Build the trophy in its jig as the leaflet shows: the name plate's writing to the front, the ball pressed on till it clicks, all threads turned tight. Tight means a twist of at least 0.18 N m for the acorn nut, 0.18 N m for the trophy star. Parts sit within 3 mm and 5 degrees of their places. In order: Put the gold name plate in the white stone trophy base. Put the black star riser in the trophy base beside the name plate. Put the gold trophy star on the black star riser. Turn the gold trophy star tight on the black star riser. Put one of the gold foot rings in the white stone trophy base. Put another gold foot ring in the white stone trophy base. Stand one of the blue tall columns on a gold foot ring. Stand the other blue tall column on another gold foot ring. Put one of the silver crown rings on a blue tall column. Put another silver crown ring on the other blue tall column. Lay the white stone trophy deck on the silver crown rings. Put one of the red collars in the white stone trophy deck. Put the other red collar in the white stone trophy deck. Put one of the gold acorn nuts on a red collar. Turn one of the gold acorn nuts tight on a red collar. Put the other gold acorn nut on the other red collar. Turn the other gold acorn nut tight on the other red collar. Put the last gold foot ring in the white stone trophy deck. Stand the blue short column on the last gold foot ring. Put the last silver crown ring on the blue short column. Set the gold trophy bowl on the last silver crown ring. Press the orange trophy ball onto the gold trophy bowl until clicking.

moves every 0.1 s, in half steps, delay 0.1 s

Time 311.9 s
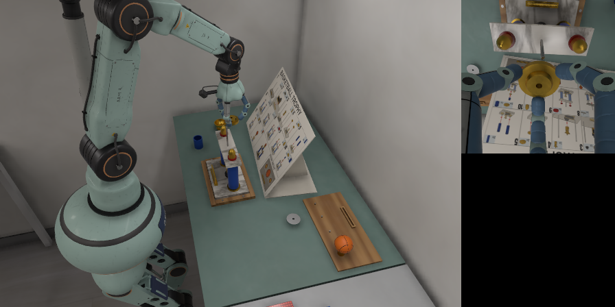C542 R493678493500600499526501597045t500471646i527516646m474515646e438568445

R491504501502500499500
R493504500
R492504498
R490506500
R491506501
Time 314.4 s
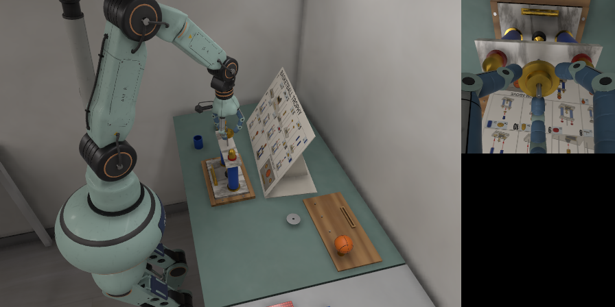C542 R488694493500600500526500597045t500471646i527515647m474515647e443571450

R500550500
R500532500
R500520500
hold
R500502500
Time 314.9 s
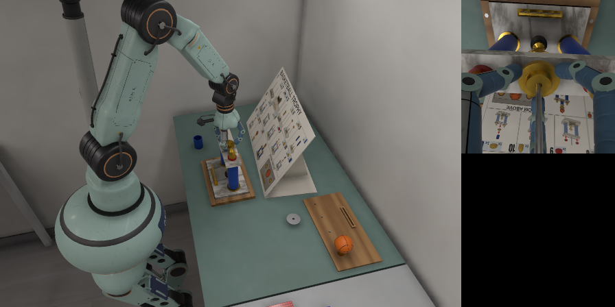C542 R488706493500600500526500597045t500471646i527515646m474515647e449575455

Ri495498499
hold
Rt500504499i496499499m504497499
Rt500501500i499499500m501499500
Rt500499500i501500500m499501500
Rt500497500i503501500m497502500
Rt500495500i505503500m496503500
Rm496502500
R500500500t500496500
Rt500496500i503502500
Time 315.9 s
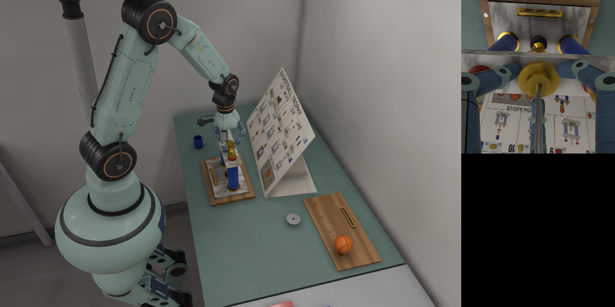C542 R488706493500600500526500597052t500467646i530516646m470518647e449575455

Rt500498500
Ri502501500
Rt500501500
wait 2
R500482500i500500501
R500458500i499500500
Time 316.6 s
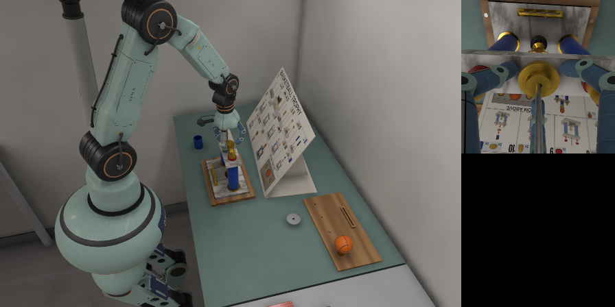C542 R488705493500600500526500597057t500465646i533518646m469518647e449575455

R500430500t500499500i498499500
R498412501t500501500i497499500m502499500
R495408506t500504499i494497499m507496498
R490416517t500501500i498500500m501499500
R480440531t500506499i492496498m508495498
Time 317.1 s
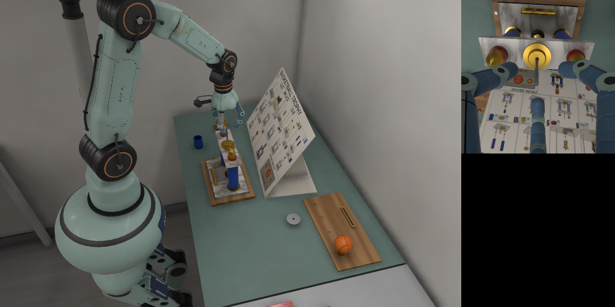C542 R488684494501600500526499597051t500467646i529517646m472516646e439569447

R470468545t500499501i501501501m498502501
R460504561
R450534573m496503501
R448558577t500498500
R448574579
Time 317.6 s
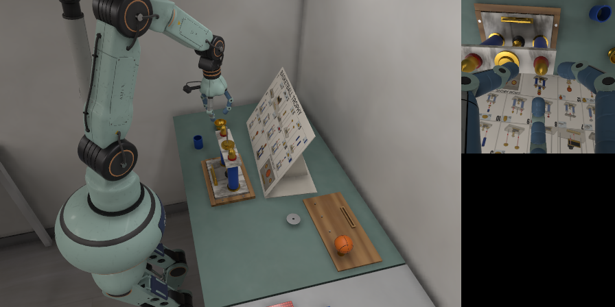C542 R477683509501600500526500597052t500466647i529517647m471517647e436569451

R450582575
R452588572503498501500
R452592569
R454592568
R455592565
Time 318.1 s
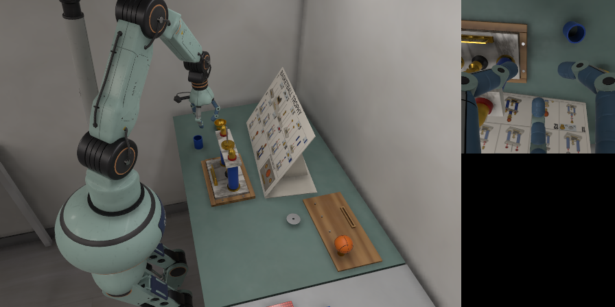C542 R464706530500600499525501597053t500465646i529517647m471517647e441579472

R462586558
R466576550
R474562540
R480548528
R486532519
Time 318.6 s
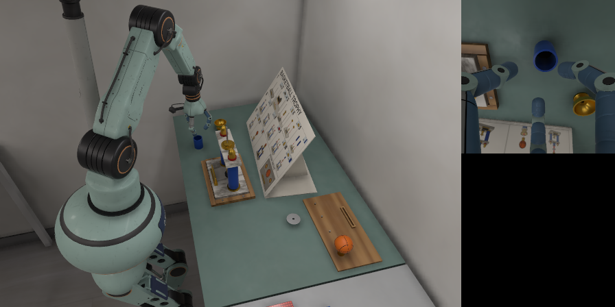C542 R455727543500600499525500597053t500465646i530517647m471517647e441594491

R494516509
hold
R500500500
hold
R500504500
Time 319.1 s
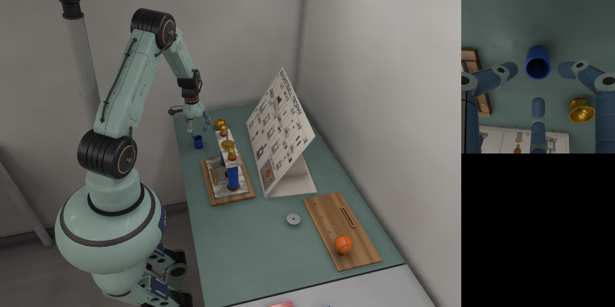C542 R453730545500600500525500597053t500465646i530517647m471517647e441598495

R502518499
R504536499
R503546501
R500544500
R499536498
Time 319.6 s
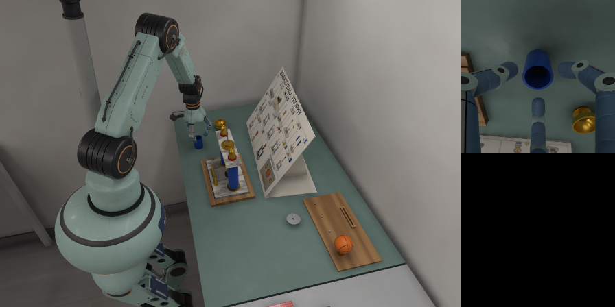C542 R454738545500600500525500597053t500465646i530517647m471517647e442602497

R500526500
hold
R500504500
hold
Rt500505500i495497500m504497500
hold
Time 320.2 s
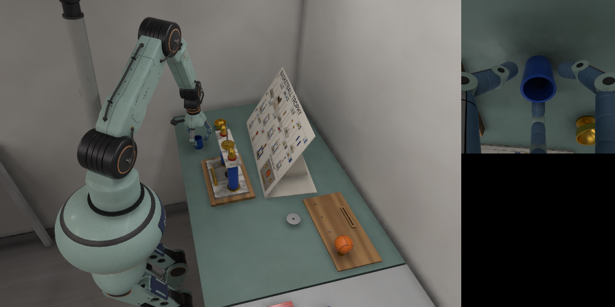C542 R454742545500600500525500597053t500465646i529517647m471517647e443606500

Rm504497500
R500500500498500501500t500505500i495497500m504497500
Rt500505500i495497500m504498500
Ri495497500m505498500
Rt500505500i499499500m505498500
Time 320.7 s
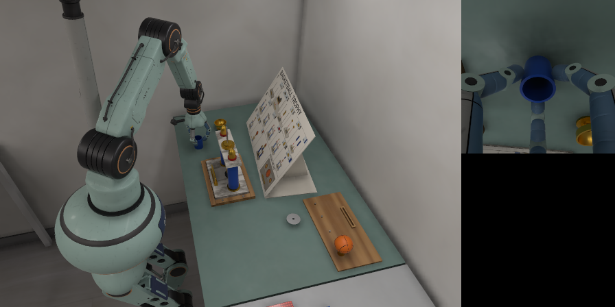C542 R454742545500600499525501597037t500473647i522513647m476513647e443607500

Rt500503499i495497498m505497498
R500500500t500507497i489494495m510494495
Ri488493495
Rt500507497i489494495
hold
Ri490495496
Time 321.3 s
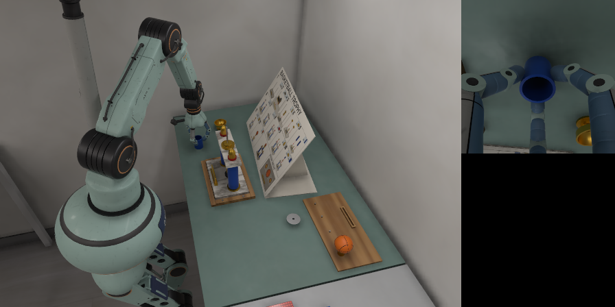C542 R454742545500600499525501597035t500474646i522512647m478512646e443607500

hold
hold
R500482500
R502460499
R505436494
R510416486500498500500
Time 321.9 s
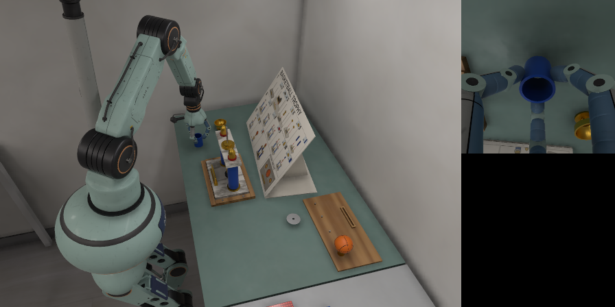C542 R454738545500600500525500597035t500474646i521512646m477512646e442603498

R516404474
R526394463500498500500t500509497i489493495m512494495
R532396454t500510496i487493494m513493494
R536402446498496501500i486492494m514493494
R540404441
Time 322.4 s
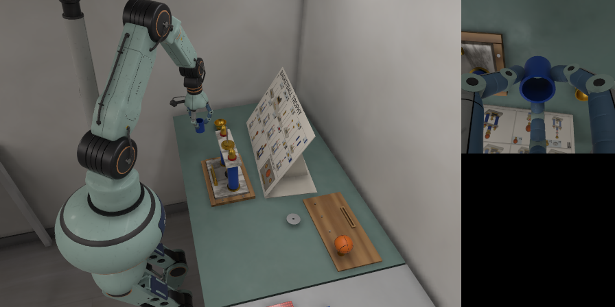C542 R459712537500600501524499597035t500474646i521512646m478512646e440585481

R542408437498496501500
R544412434
R548416431497496499500
R550418427
R551424426497498499500
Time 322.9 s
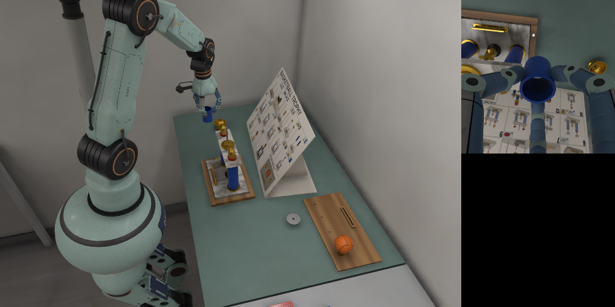C542 R471687520499600501520499598035t500475646i521512646m478512646e437572459

R554432422497496499500
R551444426
R545464435
R541484443
R528512459
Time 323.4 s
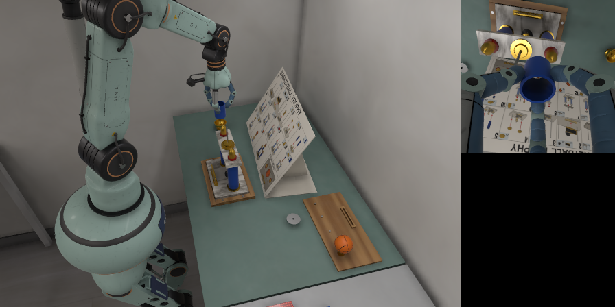C542 R484670500500600500517500598035t500475646i521512646m478512646e432566443

R518534473500498500500
R508554487
R503560498
R500552500
R500536500
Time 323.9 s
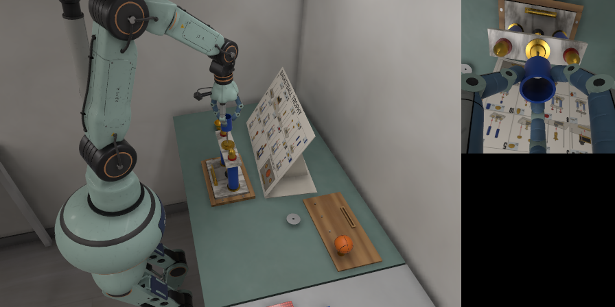C542 R488680493499600500517500599035t500475646i521512646m478512646e436568445

R500518500
hold
R500500500
hold
R500504500
R500520500
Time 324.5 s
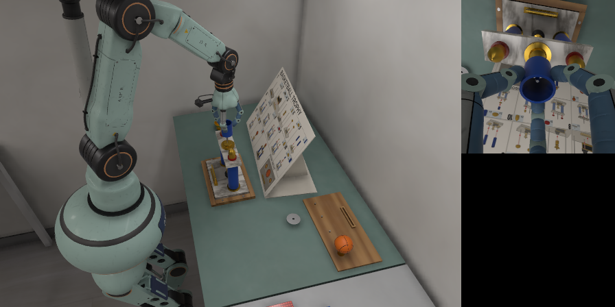C542 R488685493499600500517500599035t500475646i521512646m478512646e439569447

R500538500499500498500
R500542500
R498534501
R498518501
R500506500
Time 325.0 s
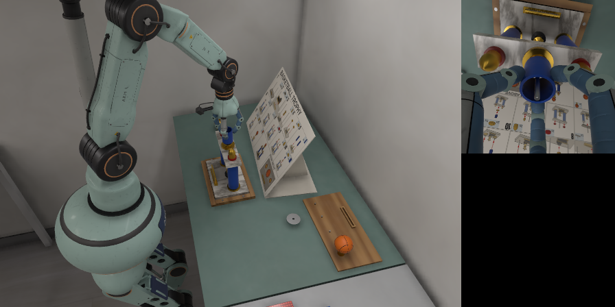C542 R488693493500600500517500599035t500475646i521512646m478512646e442571450

hold
Rt500510496i486493494m513492495
hold
hold
hold
